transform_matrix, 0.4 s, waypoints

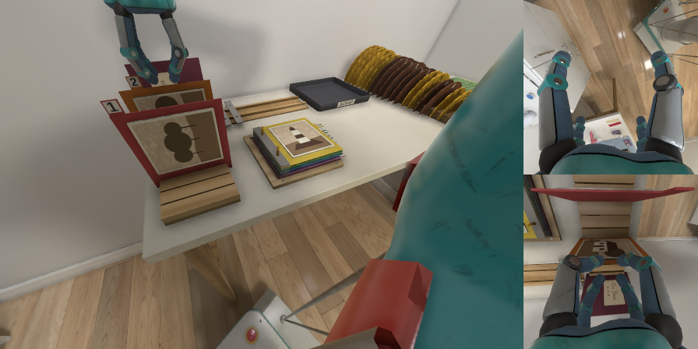R 482 -171 154, 5 7 -100, 92 39 8, 29, tips 0 -22 123, 21 0 123, 0 20 123, -22 0 123. L 344 467 346, 0 1 -100, 0 -100 -1, 126, tips 0 73 123, 73 0 123, 0 -73 123, -73 0 123. Base. Head -45 46. Camera 133 -57 248, 49 -49 -72, -71 -71 0
right matrix: -0.391 0.919 0.055 0.482 0.919 0.388 0.068 -0.171 0.041 0.077 -0.996 0.154; gripper: 0.029; thumb: 0.000 -0.022 0.123; index: 0.021 0.000 0.123; middle: 0.000 0.020 0.123; ring: -0.022 0.000 0.123
left matrix: 1.000 0.002 -0.003 0.344 0.002 -1.000 0.008 0.467 -0.003 -0.008 -1.000 0.346; gripper: 0.126; thumb: 0.000 0.073 0.123; index: 0.073 0.000 0.123; middle: 0.000 -0.073 0.123; ring: -0.073 0.000 0.123
base: 0.000 0.000 0.000
head: -0.786 0.801

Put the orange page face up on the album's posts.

right matrix: -0.391 0.919 0.056 0.483 0.919 0.387 0.068 -0.172 0.041 0.078 -0.996 0.133; gripper: 0.014; thumb: 0.000 -0.015 0.123; index: 0.013 0.000 0.123; middle: 0.000 0.011 0.123; ring: -0.014 0.000 0.123
left matrix: 1.000 0.002 -0.002 0.344 0.002 -1.000 0.008 0.467 -0.002 -0.008 -1.000 0.347
head: -0.784 0.801
